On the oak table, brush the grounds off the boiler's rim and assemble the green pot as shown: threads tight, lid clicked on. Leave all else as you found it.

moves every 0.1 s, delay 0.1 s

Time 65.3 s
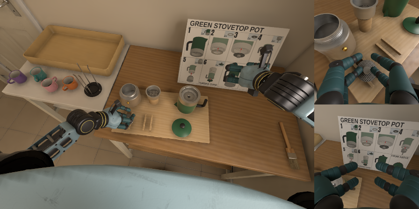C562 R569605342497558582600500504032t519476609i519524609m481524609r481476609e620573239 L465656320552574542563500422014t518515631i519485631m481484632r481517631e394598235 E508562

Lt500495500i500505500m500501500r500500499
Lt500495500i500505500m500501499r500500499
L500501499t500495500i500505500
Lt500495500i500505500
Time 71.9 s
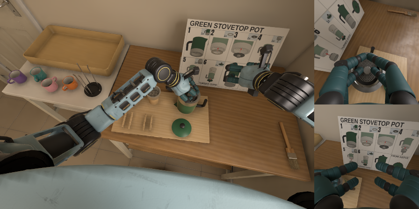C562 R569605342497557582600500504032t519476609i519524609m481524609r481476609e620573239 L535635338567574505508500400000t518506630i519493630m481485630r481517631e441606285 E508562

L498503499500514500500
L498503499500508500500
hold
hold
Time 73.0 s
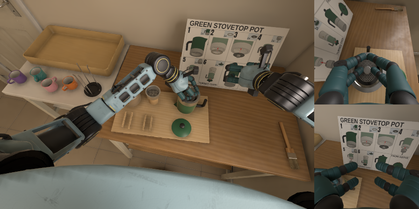C562 R569605342497557582600500504032t519476609i519524609m481524609r481476609e620573239 L534635337567574497495500400008t518513631i519488631m481485630r481518630e442604287 E508562

Lm500490501r500507501
Lm500490501r500507501
Lm500490501r500508501
hold
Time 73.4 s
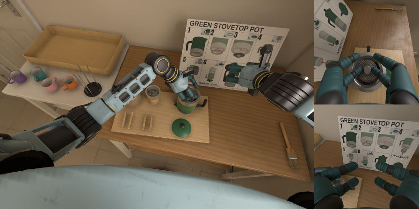C562 R569605342497557582600500504032t519476609i519524609m481524609r481476609e620573239 L534635337567574497495500400029t518523631i519478631m481480630r481519630e442604287 E508562

Lm500492502r500509502
Lm500492502
Lr500509502
Lm500492502r500509502
Lr500509502
Lr500509502
hold
Lr500509502
L499501499m500492502
L499498499
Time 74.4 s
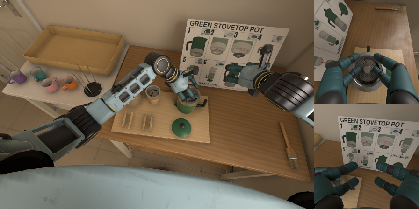C562 R569605342497557582600500504032t519476609i519524609m481524609r481476609e620573239 L534635338567574497495500400030t518523631i519477631m481477631r481522631e442604288 E508562

L499493499
L500487499t500501500i500499500m500492501r500506501
L499483499500498500500t500513500i500487500m500480499r500516499
L499482499500496500500t500525500i500475500m500468496r500521498
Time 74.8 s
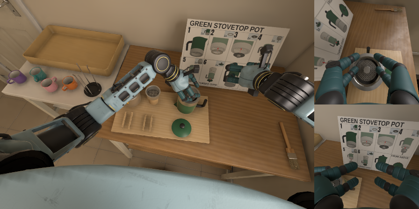C563 R569605342497558582600500504032t519476609i519524609m481524609r481476609e620573238 L534632337567574497495500400031t518524631i519476631m481471632r481531633e442604287 E508562

L498485498500493500500t500534500i500465500m500468498r500528499
L498488498500491500500t500526499i500472499m500480499
L498491498500490500500t500515499m500492500
L498492498500489500500
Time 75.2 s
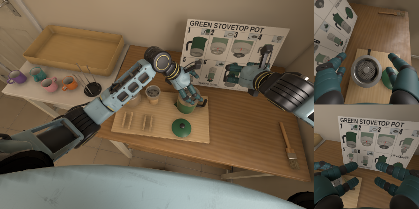C563 R569605342497557582600500504032t519476609i519524609m481524609r481476609e620573238 L534627337566575502504500400098t518558631i519444632m481439631r481558632e441604287 E508562

L497492498500489500500i500497500
L497492497501489499500
L496493497501489499500
L495494497501489499500
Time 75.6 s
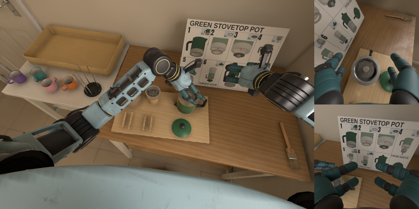C563 R569605342497558582600500504032t519476609i519524609m481524609r481476609e620573238 L533624337566574513519500402106t518561631i519439631m481439631r481560632e440606284 E508562

L494496497500489499500
L493498497500489499500
L493500497500489499500
L493502497501489499500
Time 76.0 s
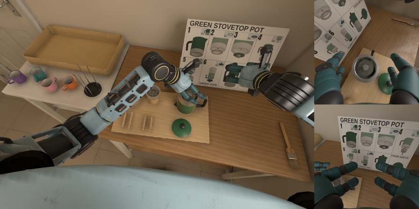C563 R569605342497558582600500504032t519476609i519524609m481524609r481476609e620573239 L532623336564574521531500405106t518561631i519439631m481439631r481560632e439608281 E508562

L494504497501489498500
L495505497501489498500
L496505497501489498500
L497505497501490498500
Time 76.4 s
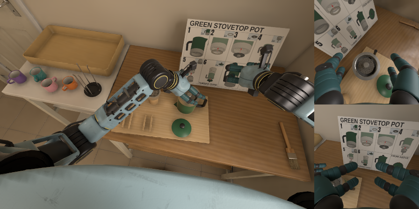C563 R569605342497558582600500504032t519476609i519524609m481524609r481476609e620573239 L530625336562572530544500410106t518561631i519439631m481439631r481560632e438610276 E508562

L498505498501492498500e499503492
L499504499500494499500
L499502499500496499500
L499501499
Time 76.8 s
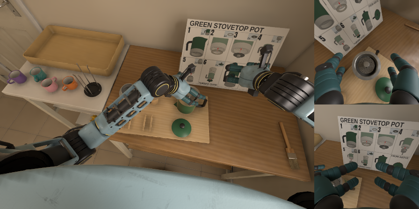C563 R569605342497557582600500504032t519476609i519524609m481524609r481476609e620573239 L530627336560571537552500415106t518561631i519439631m481439631r481560632e438612273 E508562

hold
hold
L499502499
L500506500
L500513500
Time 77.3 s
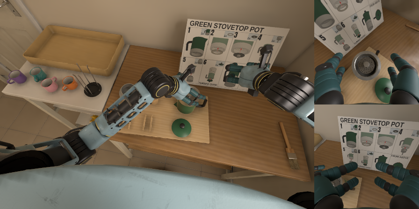C563 R569605342497557582600500504032t519476609i519524609m481524609r481476609e620573239 L530627336560571537553499415106t518561631i519439631m481439631r481560632e438612272 E508562

L501519501
L501524501
L501526501
L501526500501500500500
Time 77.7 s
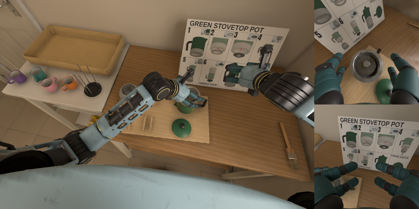C563 R569605342497558582600500504032t519476609i519524609m481524609r481476609e620573239 L530634336560571537553499415106t518561631i519439631m481439631r481560632e438613270 E508562

L501523500t500495500i500504500m500506501r500496500
L500518499
L499512499t500495500i500504500m500506500
L499507499t500495500i500504500m500504500r500497500
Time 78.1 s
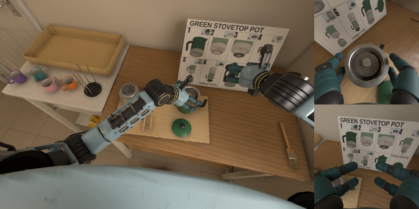C563 R569605342497558582600500504032t519476609i519524609m481524609r481476609e620573239 L531642337560571537553500415098t518557631i519442631m481443631r481557632e438613269 E508562

Lt500495500i500504500m500504500r500497500
Lt500495500i500504500m500505500r500497500
Lt500495500i500504500r500497500
Lt500501500i500504500m500504500r500497500
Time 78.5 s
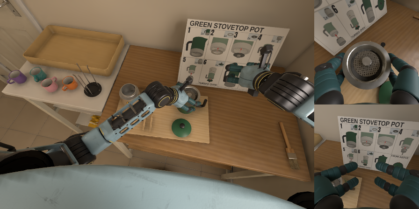C563 R569605342497557582600500504032t519476609i519524609m481524609r481476609e620573239 L531644337560571538553500415088t518551631i519447631m481449631r481554632e438613269 E508562

Lt500501500i500499500m500499500r500497500
Lm500499500r500497499
Lr500497500
Lr500496500
R499500500t500497502i500503502m500504502r500497503 L498498499t500487501i500518501m500519501r500483501
R502502503500500498500t500485513i500516516m500517516r500484516 L498496499t500474499i500539497m500539496r500463496
R505505507501498494500t500475521i500527522m500527522r500473522 L498491500500501499500t500465495i500553489m500553488r500449488
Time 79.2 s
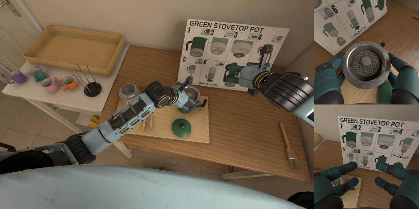C563 R569605342497558582600500504035t519474611i519526611m481526611r481474610e620573239 L531644337560571538553500415084t518550631i519449632m481450632r481549632e438613269 E508562

R510509515502495489500t500469518i500532518m500532518r500468518 L497482500501503496500t500466496i500550490r500449488
R512513522503491485500m500523508 L494473501502506492500
R509514531507486481500t500488502i500513502r500487502 L488464501503511485500
R503512537511481479500m500505500 L483457503505516479500e460491511
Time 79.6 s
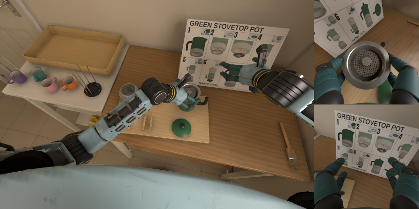C563 R573609349499556583598486511100t519442631i519558631m481558631r481442631e619575240 L530637337566567535549498413082t519548631i519451632m481451632r481548632e436613269 E508562

R494506539515476479500 L478452504506520473500
R485500537518473482500 L475450506508521469500
R477493530521472485500 L473449507508521467500
R473487523523471488500 L473449509509519466500e491497501
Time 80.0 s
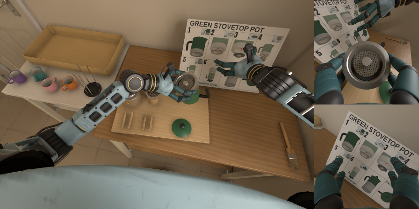C563 R570610364482539590583457535106t519439631i519561631m481561631r481439631e616579247 L523618337592535518521493403081t519548631i519451632m481451632r481548632e419608273 E508562

R470483514524471491500 L473447509510519465500
R468480508525471493500 L474448508510518464500
R467479500525471495500 L475448507510517463500
R467478493524471496500 L476449507510516462500
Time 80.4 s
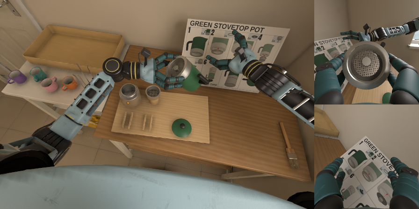C563 R558603368454516587564438545106t519439631i519561631m481561631r481439631e614580251 L514600340600493497497500400081t519548631i519451632m481451632r481548632e423609274 E508562

R468477485524471498500 L479452506509514465500
R469478478524470499500e494504509 L483457505508512469500
R472480471523470500500 L490467503506510476500
R474481465523470500500 L494476501504507483500
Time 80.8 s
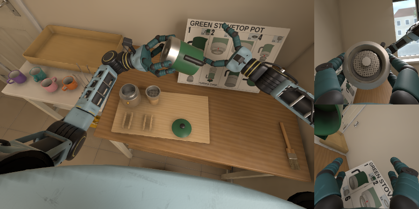C563 R547595362426495567546423544106t519439631i519561631m481561631r481439631e612580254 L507584342589458480484514402081t519548631i519451632m481451631r481548632e433608280 E508562

R478483460522470501500 L497486499502504490500
R482485457521470502500
R486487457519472503500
R491490460516475503500
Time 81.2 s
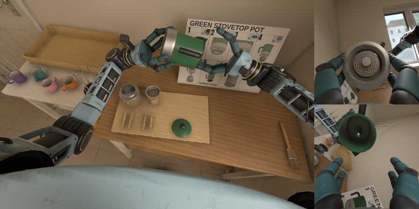C563 R540590347409480535533413537106t519439631i519561631m481561631r481439631e611581256 L506581342584451476482517403081t519548631i519451632m481451631r481548632e436607282 E508562

R494493468512480503500
R496495477509486502500 L500499499
R498496486505492501500
hold
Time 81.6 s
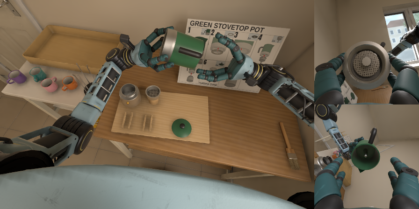C563 R539588338405475516529410533106t519439631i519561631m481561631r481439631e610582257 L507581342584451476482517403081t519548631i519451632m481451632r481548632e436607282 E508562

hold
hold
hold
R496499499
R492498500
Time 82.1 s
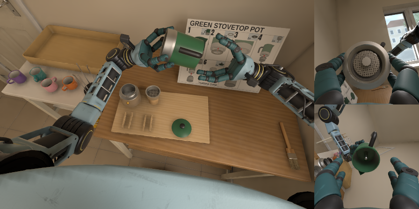C563 R538588337404475514529410532106t519439631i519561631m481561631r481439631e610582258 L507581342584451476482517403081t519548631i519451632m481451631r481548632e436607282 E508562

R485496500501500501500
R480495501
R475494501
R473494502
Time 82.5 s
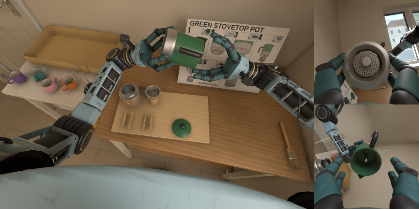C563 R533586338405473514530410532106t519439631i519561631m481561631r481439631e608583260 L507581342584451476482517403081t519548631i519451632m481451631r481548632e436607282 E508562

R473494502
R476494502t500504500i500495500m500495500r500505500
R482494501500500501500
R487496500t500504500r500505500
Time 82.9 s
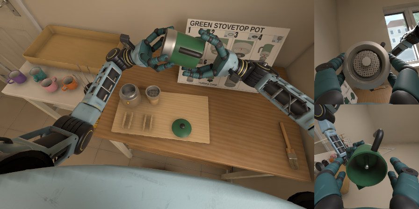C563 R525585339405473513530410532101t519441631i519559631m481559631r481441631e606584262 L507581342584451476482517403081t519548631i519451632m481451631r481548632e436607282 E508562

R493497499t500504500i500496500m500496500r500505500
Rt500504500i500496500m500496500r500505500
R499499499t500504500i500496500m500496500r500505500
Rt500504500i500496500m500496500r500505500
